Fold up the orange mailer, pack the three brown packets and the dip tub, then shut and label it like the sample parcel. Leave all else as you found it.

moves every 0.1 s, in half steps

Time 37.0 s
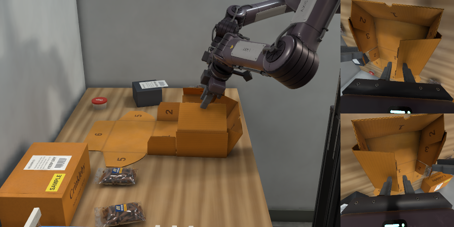C525 R526636603460587472492466406030e622569659 L523636567466587534493534406030e564568464

R508476602502500500500 L494476396498500502500
R511488637508500499500 L492488357494500501500e534428404
R513516651516500498500 L492518343486502502500e534424414
R513542651522500499500 L492544345478500501500
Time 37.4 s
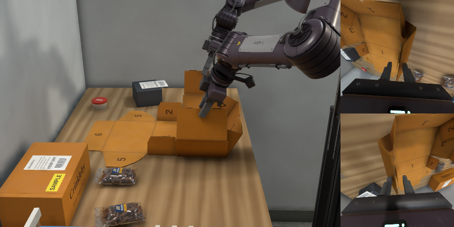C525 R529635631461589477492472404030e627557670 L521634539465589529492529404030e571555446

R508520612516500498500 L494520386484500500500
R505476563 L497474437494500501500
R503468525502500500500 L501468476
R503486506 L503486492
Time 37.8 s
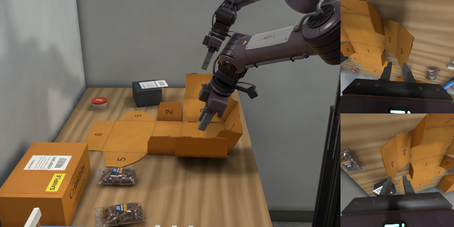C525 R530634648461591483492479403030e628551673 L520634522464591523492522403030e575546439

hold
hold
R461500478506498499470 L505492533496504487540
R421500461512496498500e413558488 L511484568493508477540
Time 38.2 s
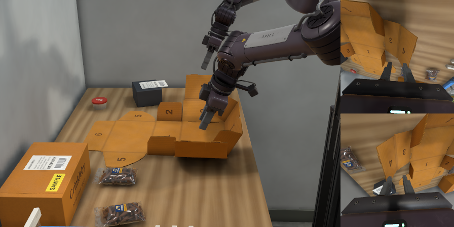C525 R527634646462591485493481402030e624553674 L521633525468592522492521403030e573548441

R399500455517496496500e397584459 L506484586491508475540
R396500449515498494500e385580443 L509490594493508479540e416550597
R395496445515498492500e369562439 L512498605498506488540
R397494445516498490500 L513508611502502498536
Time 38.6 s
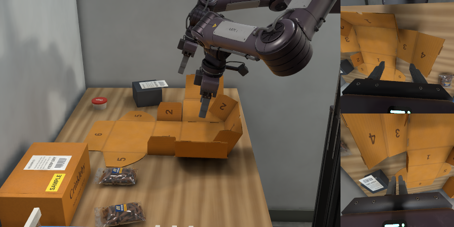C525 R503635636467594495494493400000e599569663 L522631546483597520489518402071e557560460

R399498445514498488500 L515520611
R401504446510500485500 L515530609496500497500
R418534454506502485500 L511554590489500490500
R440574467504502486500 L509582564484500486500
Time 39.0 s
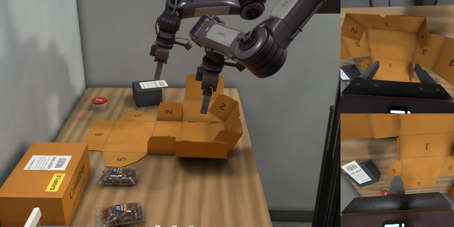C525 R482638625478598502494501400000e570572648 L525639569486598516489515402100e551568484

R470600482500504488500 L510600532480498483500
R495608493495506491500 L511606508477498479500e491504596
R506604499497504495500 L508606497482498483500e494500582
R504588501 L505602497e506504557
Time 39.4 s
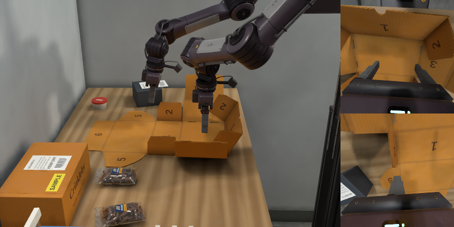C525 R478662622487599501492500400000e561570639 L526663574500600500492500400100e550570504

R504558501 L503588494498500500500
R504522501 L501564494
R504502501 L500542498
L500530498
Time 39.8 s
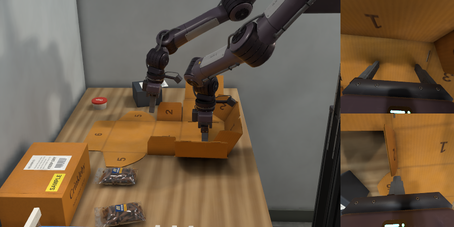C525 R478669622486599502492500400000e559570636 L526678574500600499491499400099e552572512

R512498500 L502520498
R524500499 L503520494
R522496499
R514490500
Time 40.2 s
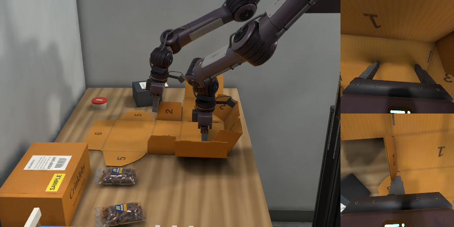C525 R481668622485599502491500400000e562571638 L526678574500600500492500400099e552571512

R518482499500500500500
R524472499
R535464499500500500500
R543460498500500502500
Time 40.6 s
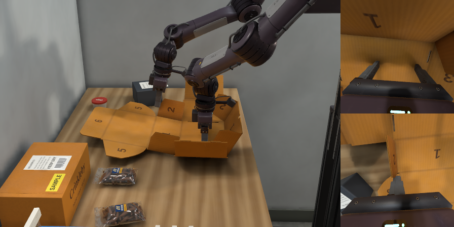C525 R484662622483599502491500400000e569573643 L526678574500600500492500400099e552571512

R555460496500498502500
R565460495500498502500
R576468494500500502500
R580478493500500502500e562502533
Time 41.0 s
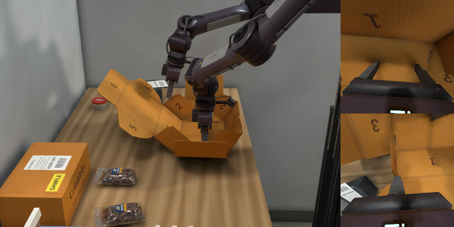C525 R497653620479598502491500400000e583575650 L526678574500600500491500400099e552571512

R580492493e556498530
R578502493e551496523
R568510491e544494520
R555516494500500498500
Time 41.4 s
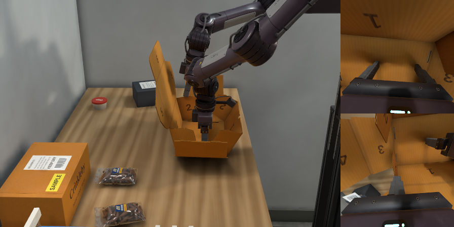C525 R512652619478598502491500400000e595574657 L526678574500600500491500400099e552572512

R537514497 L503488490
R516506498 L503438482
L499392482e480488441
L499376478500500500497e479482451
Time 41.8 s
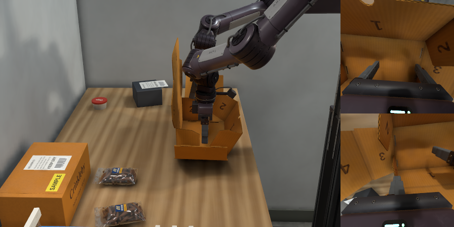C525 R516653619479598502491500400000e598573658 L526666572500600500492500400100e550571504

L502388472503512505500
L505410466509530511500
R504502499 L505436464510554516500
L507460467509576519500
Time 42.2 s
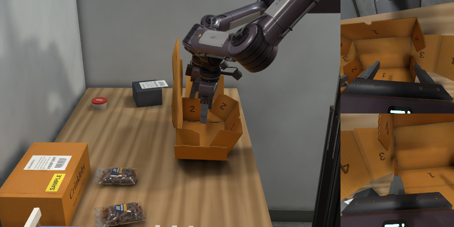C525 R517653618479598502492500400000e598573658 L527646566493600506469504405097e548568489

L508476469507586519500
L508482469506588515500
L511486465503586510500e488458442
L513490463499584510500e489458452
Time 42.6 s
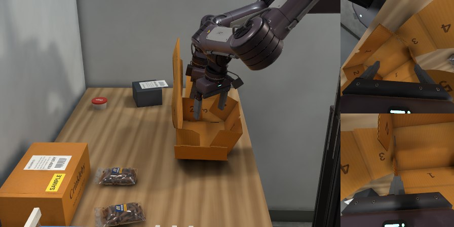C525 R517653618479598502491500400000e598573658 L528642559489598517417501444097e547560474

L515494466497582506500e491466464
L517498468498580502500e489470476
L514518470500568500500
L512546471502550502500
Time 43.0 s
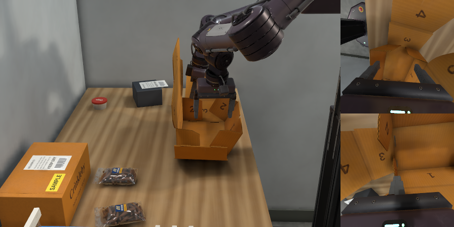C525 R517653618479598502492500400000e598573658 L531643552498598520400498500097e545553467

L509554479501530504500
L505540491502512502500
L494520501
L477506505500498502500
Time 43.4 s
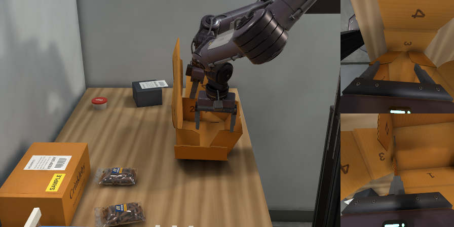C525 R517653618479598502492500400000e598573658 L531651549500598521401497514097e547555466

L469506506499494506500
L467508505501492508500
L475514505500494498500
L490520503497498481500
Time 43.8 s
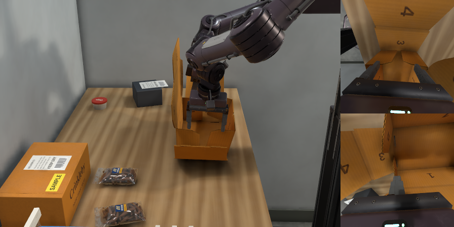C525 R517653618479598502492500400000e598573658 L524652551499598522401496510097e545555469

R500480500 L500520500497498479500
R500448500500500500540
R517432523492500501540
R544438561478502501540 L506512497498500498500
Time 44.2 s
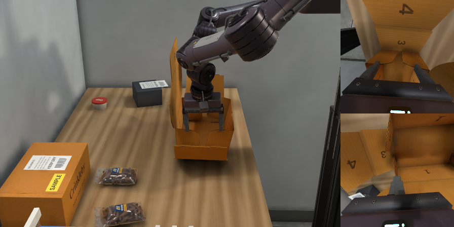C525 R518644620479598499492498400000e600573659 L524653551507598521401505510097e543555472

R556450589471502502540
R552458602471500504535
R539474611481500503500
R522492618494500503500
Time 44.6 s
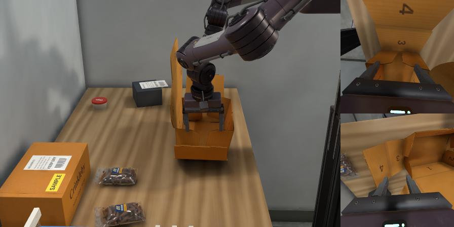C525 R530636642476595481491479403050e617557673 L524653551507598520401505510097e543555473

R511508621499500504500
R507522620503500506510
R507552596
R506588557504502503500
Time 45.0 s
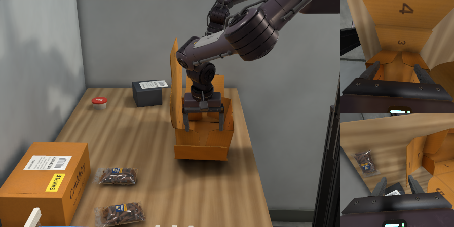C525 R532642667473595481492479403060e621551676 L524653551507598521401505510097e543555473

R503580525
R501536506502500500500
hold
hold
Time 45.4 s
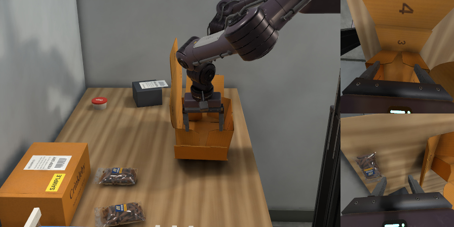C525 R532652671472594482492479403060e619555674 L524653551507598521401505510097e543555473

R503498496
hold
R501500480
R503500452500502500515
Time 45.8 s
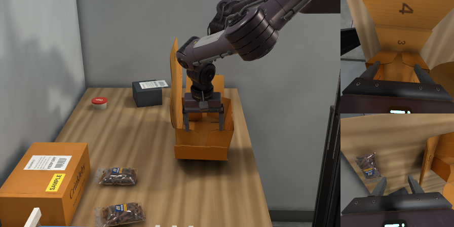C525 R532652669473595483492480402060e619556674 L524653551507598521401505510097e543555473

R501488437
R499470437500500500531
R498468439
R498480443500500500520
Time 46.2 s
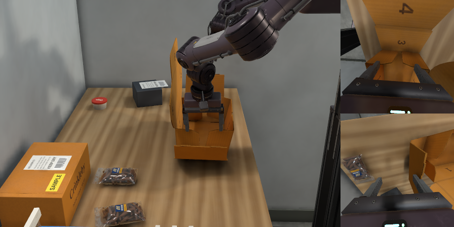C525 R532648656472595483491480403091e621557672 L524653551507598521401505510097e543555473

R496494439
R495498437 L505510495498500498492
R497498451 L505512497
R499498478 L502514500500498500482
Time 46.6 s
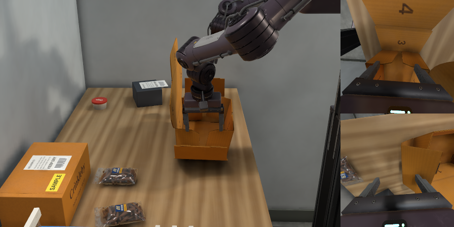C525 R531647644472595483491479403100e621560670 L524653551507598521401505511097e543555473

L499514504500498502500
R500502500 L499516506498498502473
L501516506498500502500
L499514506499500504500
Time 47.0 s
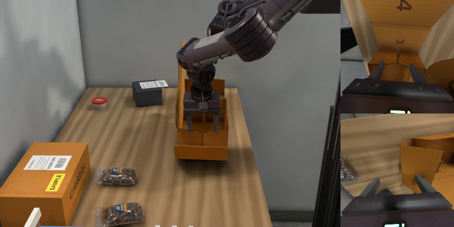C525 R530647644473595482491479403100e621560669 L523654553504598521401502510069e543556474

hold
hold
R501502492 L504510499
R498504457
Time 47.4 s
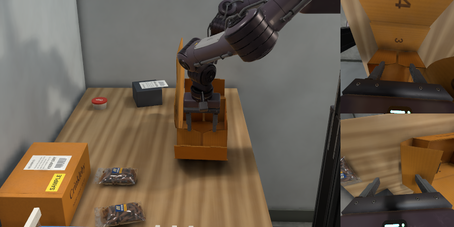C525 R530647643472594482491479403100e621560669 L522654553503598521400501510069e543556474

R495508421
R495512406
R496516413
R496524429
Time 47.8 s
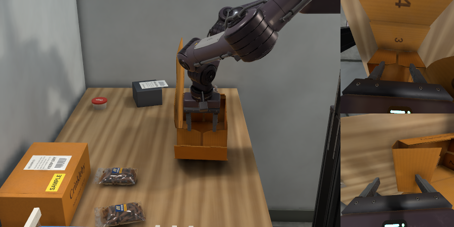C525 R529649625472594483491479403100e619568663 L522654554503598521400501510069e543556474

R498528441500498500485
R499518451
R498508459500500500475
R499504464
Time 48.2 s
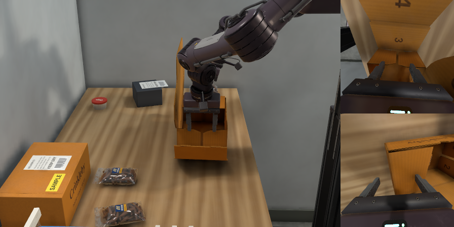C525 R528654614472594482491479403093e617572657 L522654554503598521400500510069e543556474

R498504471504500499477
R500518484515498494500
R501532496524498487493
R502540502525498483500
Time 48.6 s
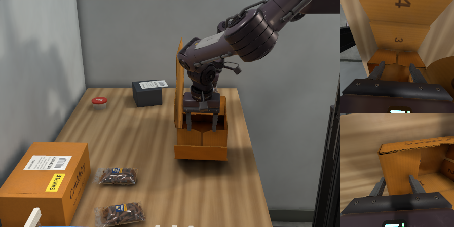C525 R528657611477597492491490401063e613576653 L522654554502598521400500510069e543556474

R502544500521498481492
R501544504511500481500
R502542502501500482492
R501540504499500482495
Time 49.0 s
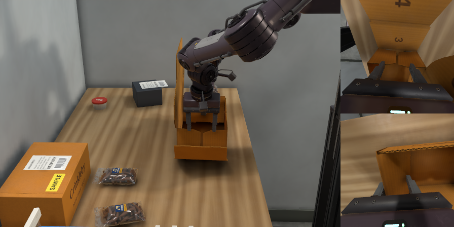C525 R528666613492600502491501400048e605581646 L522654554502598521400500510069e543556474

R502538500498500484490 L505512497
R502526500499500490500
R502514502499500496482
hold
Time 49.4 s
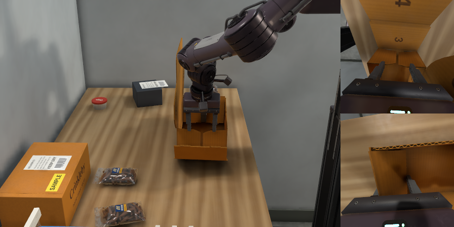C525 R528672613500600500491500400046e600582642 L522654554503598522400500510069e543556474

R500496502500500502490
R500494500500500502490
R501492506500500500490
R500492514500500500490
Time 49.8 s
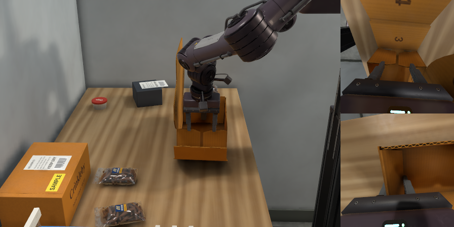C525 R528671614500600500491500400031e600582642 L522654554503598521400500510069e543556474

R501494518502500500490
R503496521502502500470
R502498516
hold
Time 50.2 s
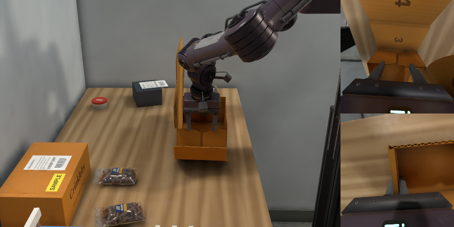C525 R528671617500600500491500400009e601582644 L522654554503598521400500510069e543556474

hold
hold
hold
hold
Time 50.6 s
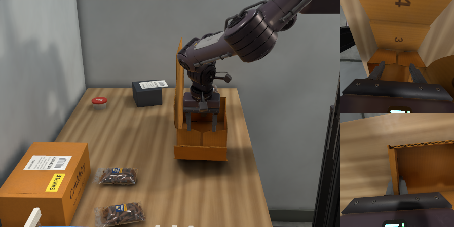C525 R528671617500600501491501400008e601582644 L522654554503598521400500510069e543556474

hold
hold
R500514500
R500530500
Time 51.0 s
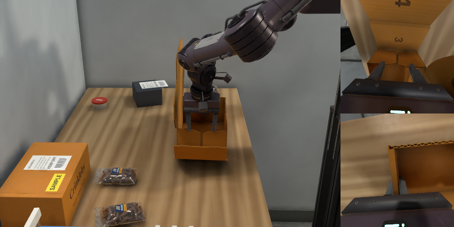C525 R528671617500600500491500400009e601582644 L522654554502598521400500510069e543556474

R502536500
R502544500500500500508
hold
R504538501
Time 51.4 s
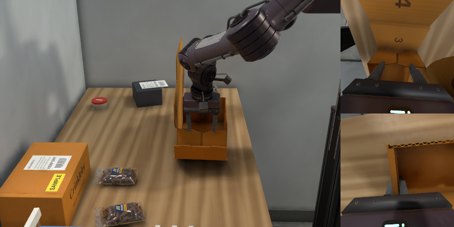C525 R528673618499600500491500400009e600581644 L522654554502598522400500510069e543556475

hold
R504524499500500500506 L506506499
R504512499 L504478499
R504504499 L505448497500492498481e495478481
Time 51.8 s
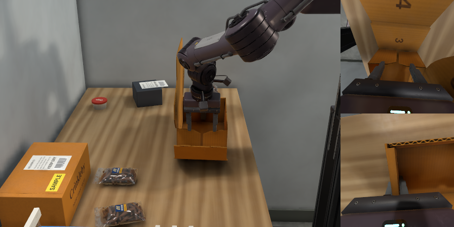C525 R528674618500600501491501400009e600582644 L522652553503598521400501510069e543556474

R504500499 L502444488509458493500
L504460474516424486500
L505472464519410482500
L501474464516408484500
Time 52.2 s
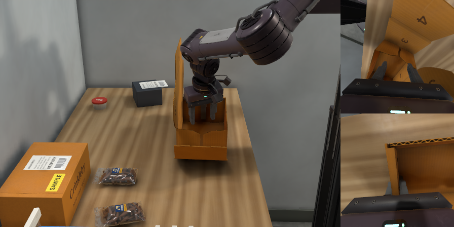C525 R528674618500600500491500400009e600582644 L522643549499595531408511463051e550554461

L499476464514410484500e550494446
R502500500500500500500 L497478465512410484500
L495480463510412483500
L498482459508416485500
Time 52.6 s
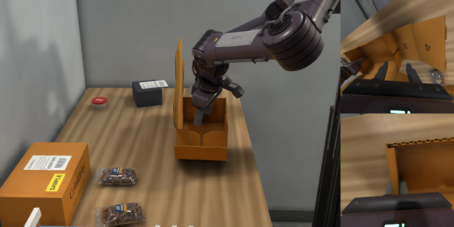C525 R528674617500600500491500400009e600582644 L521638540488593535455526415050e561553450

L497484447504428488500
L496488431499444492500
L493496406494470499500
L494506388492494503500e537446453
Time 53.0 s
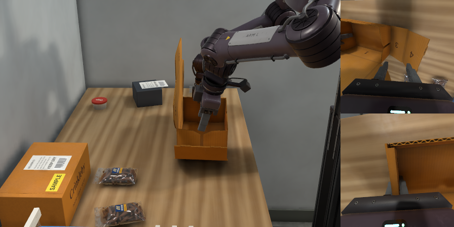C525 R528674617500600500491500400009e600582644 L520635525479594528495527404050e570548442

L493518380489504505500e536446459
L492536386489506507510e532462472
L497570421e517498492
L500590458e500528512
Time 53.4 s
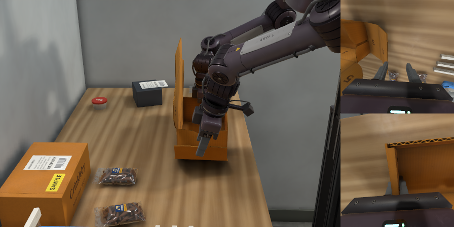C525 R528674617500600500491500400009e600581644 L517644501477595523491521403056e576540435

L502564484
hold
hold
hold
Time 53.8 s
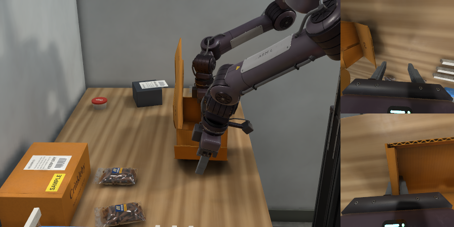C525 R528674617500600500491500400009e600581644 L517652499477595523491521403060e576543437

hold
hold
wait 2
R500502502 L500500502
L499500504
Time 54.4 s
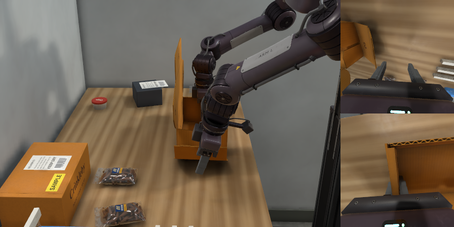C525 R528674617500600500491500400009e600581644 L517652499477595522491521403060e576544437

hold
L502498502
hold
hold
L505504525
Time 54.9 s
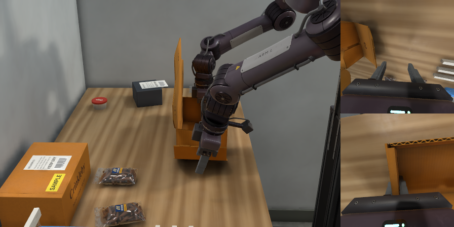C525 R528674617500600500491500400009e600581644 L517652500476595522491521403060e576544437

L507504549498500502512
L508482560
L507460564500500502530
L507466564
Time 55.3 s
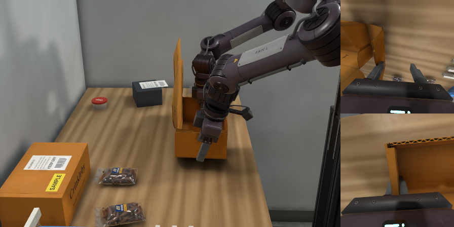C525 R528674617500600500491500400009e600581644 L519648513475594522491520402080e574547440

L507484562500500500527
L507494568
L507500568e471532534
L507504580
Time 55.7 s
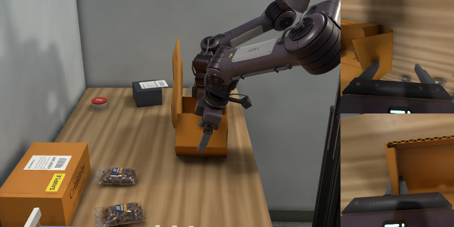C525 R528674618500600500491500400009e600581644 L520647528475594522491521403100e569553446

L508508590
L508512590
L509518582
L508524570
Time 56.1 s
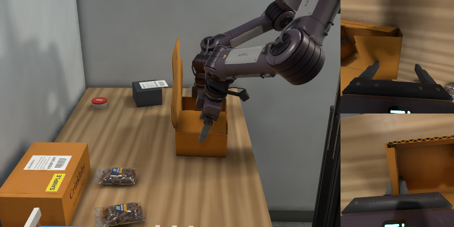C525 R528674618500600500491500400009e600582644 L522650547475594522491521403100e564564458

L508526556500500500485e481526548
L506518545e482518540
L505508539500500500475e489514537
L503504535
